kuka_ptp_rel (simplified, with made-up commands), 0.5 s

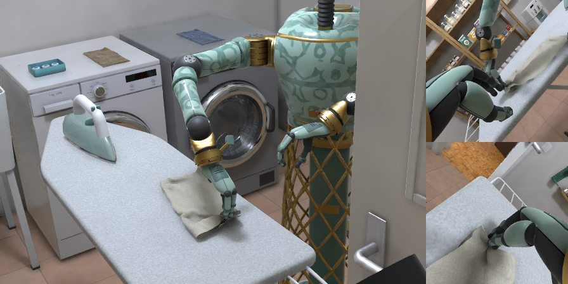R joints 94 38 63 74 -68 -32 -19, 507 -150 916, -1 0 -100, 72 69 -1, 0, tips 13 39 105, 17 46 107, 4 36 103. L joints 81 39 82 132 21 48 -112, 368 -32 986, 27 -31 -91, -57 71 -40, 32, tips 13 -17 105, 18 -62 106, 3 -62 105. Torso joints 729. Camera 1613 224 1642, -85 -31 -42, -31 95 -6

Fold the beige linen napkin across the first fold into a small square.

R: PTP_REL {A1 0.27, A2 0.18, A3 -0.01, A4 0.20, A5 0.04, A6 -0.23, A7 0.05}
L: PTP_REL {A1 0.01, A2 -0.04, A3 -0.05, A4 -0.24, A5 0.07, A6 -0.20, A7 -0.06}
L: GRIP(31.9)
